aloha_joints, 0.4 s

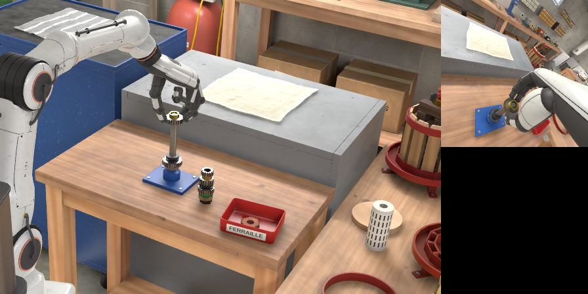R joints 18 7 91 -47 65 35, 617 -259 211, 1 -1 -100, 50 -86 1, 41, tips 22 36 176, 33 98 178, 8 97 177, -15 61 80, -31 60 72. Torso joints 351. Camera -1147 -523 1088, 88 7 -48, 11 -99 7
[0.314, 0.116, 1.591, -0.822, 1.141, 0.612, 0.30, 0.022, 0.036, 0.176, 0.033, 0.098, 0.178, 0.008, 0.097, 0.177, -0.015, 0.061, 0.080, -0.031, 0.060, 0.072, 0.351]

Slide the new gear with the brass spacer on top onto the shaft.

[0.314, 0.123, 1.653, -0.824, 1.069, 0.677, 0.19, 0.022, 0.052, 0.172, 0.033, 0.091, 0.176, 0.008, 0.090, 0.175, -0.015, 0.061, 0.079, -0.031, 0.060, 0.072, 0.350]
